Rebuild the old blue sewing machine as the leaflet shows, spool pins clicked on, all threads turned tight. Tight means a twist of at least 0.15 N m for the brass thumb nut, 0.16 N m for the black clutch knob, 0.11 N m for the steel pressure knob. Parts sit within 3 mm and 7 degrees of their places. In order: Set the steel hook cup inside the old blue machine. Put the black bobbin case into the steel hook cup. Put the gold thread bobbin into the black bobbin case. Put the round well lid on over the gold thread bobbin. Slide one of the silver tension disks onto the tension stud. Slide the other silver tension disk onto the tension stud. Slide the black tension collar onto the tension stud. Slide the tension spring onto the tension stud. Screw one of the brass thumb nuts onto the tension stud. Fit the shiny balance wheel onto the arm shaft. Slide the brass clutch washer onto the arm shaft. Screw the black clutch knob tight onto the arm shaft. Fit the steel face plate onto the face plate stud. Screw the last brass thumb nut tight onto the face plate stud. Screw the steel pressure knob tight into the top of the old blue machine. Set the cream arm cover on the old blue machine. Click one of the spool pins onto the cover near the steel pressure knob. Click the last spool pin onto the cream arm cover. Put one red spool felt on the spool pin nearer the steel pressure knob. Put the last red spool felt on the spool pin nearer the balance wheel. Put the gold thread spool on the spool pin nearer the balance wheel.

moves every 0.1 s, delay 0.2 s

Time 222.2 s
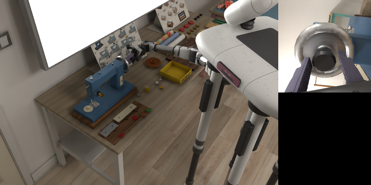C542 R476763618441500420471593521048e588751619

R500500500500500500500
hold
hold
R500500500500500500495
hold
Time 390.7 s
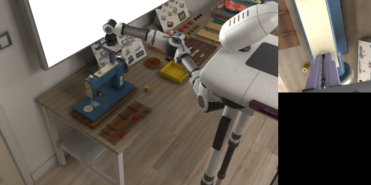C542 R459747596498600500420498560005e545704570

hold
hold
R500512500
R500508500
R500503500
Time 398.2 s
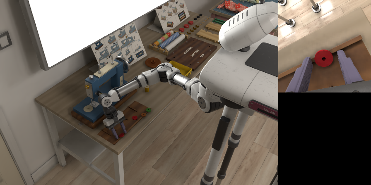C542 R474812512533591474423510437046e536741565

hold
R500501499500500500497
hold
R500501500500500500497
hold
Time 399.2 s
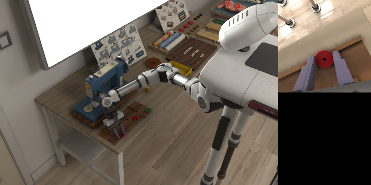C542 R474812512533590473423510437030e536742565

hold
hold
hold
R497493502e497492500
R494483505
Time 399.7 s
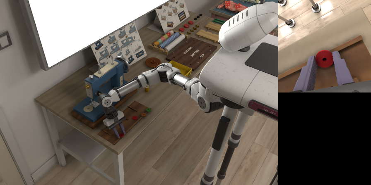C542 R475812512533590473423510437029e536742565

R491471510501499501500
R489461515501498502500
R488454519502498504500e503474506
R489451521502498505500e503469506
R489450522503497506500
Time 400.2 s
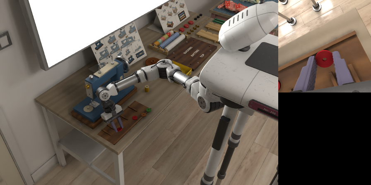C542 R471801516532591475424509436029e535735566

R489451524503496506500
R489452526503496506500
R488453527503496506500e503471501
R488454529504496506500
R488455530504496506500
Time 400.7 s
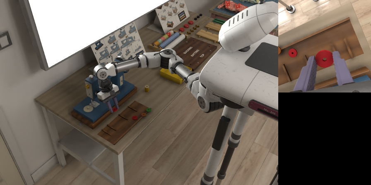C542 R465774528523595481427504432029e537720568

R488456532504496506500
R487457533504495506500e502473496
R487457533504495506500e502464493
R486457533504496506500e501465491
R485459535504496506500e497475491
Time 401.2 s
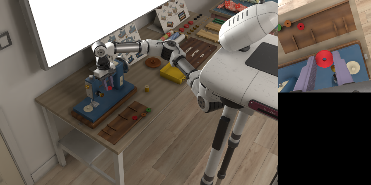C542 R458750545513599489432501426029e539705567

R483462537504496506500e491484490
R479467538504497505500e484487485
R476474539504497504500e477489480
R477489533503498503500
R481503525503499503500
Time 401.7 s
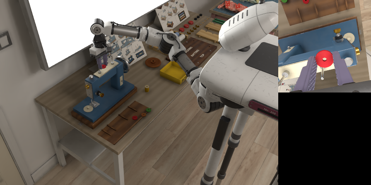C542 R449728564503600496438499422029e535692562

R489507514
hold
hold
hold
hold
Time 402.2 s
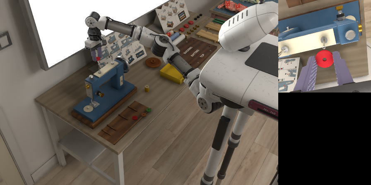C542 R441726575499600500440499420029e527693556

hold
hold
hold
hold
hold
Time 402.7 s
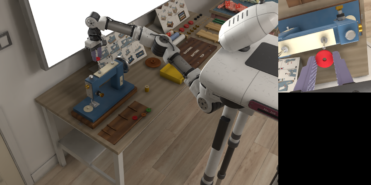C542 R442727575499600500440499420029e527693556

hold
hold
hold
hold
hold
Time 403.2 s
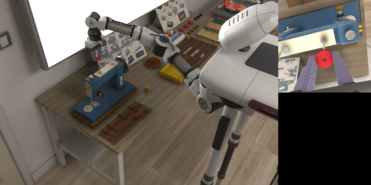C542 R442727575499600500440499420029e527693556

hold
R503510498499499498500
R505519496498499497500
R504520498498500498500
R501513499
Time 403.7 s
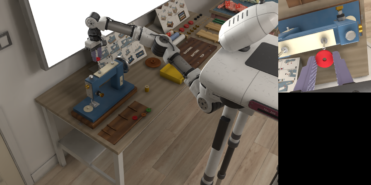C542 R442728574500600500440500420029e527693556

R500508500
R500505500
R500503500
hold
hold
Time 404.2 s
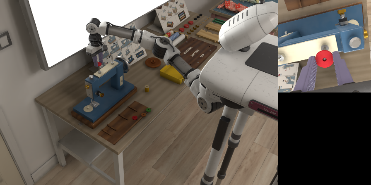C542 R443735574502600498440499420029e529697558

hold
R500510500
R500519500
R500523500e503507505
R500522500
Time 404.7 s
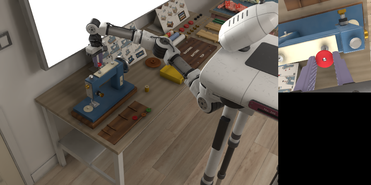C542 R443737574502600498440499420029e529698559

R500517500
R500512500
R500506500
R500502500
hold
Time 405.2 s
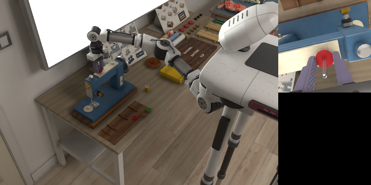C542 R443747574502600498440499420029e530702561

hold
hold
hold
R500501500500500500511
hold
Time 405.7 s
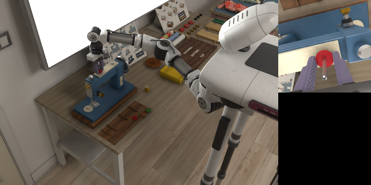C542 R443747574502600498440499420029e530702561

hold
hold
hold
hold
hold
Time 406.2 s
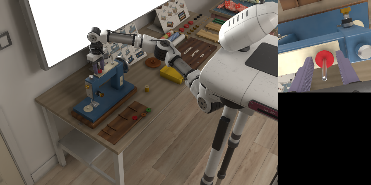C542 R443747574502600498440499420040e530702561

hold
R500492500
R500483500
R502473498
R507472496500499500506
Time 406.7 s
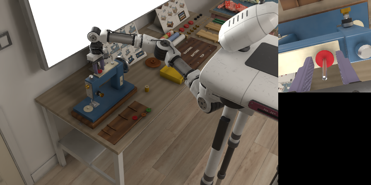C542 R443746574502600498440499420040e530702561

R518493491500498500500e521493512
R529521485500497500500e535505524
R532536483500497500500e538512525
R531539483500496500500e534515521
R530540483500495500500e532518518
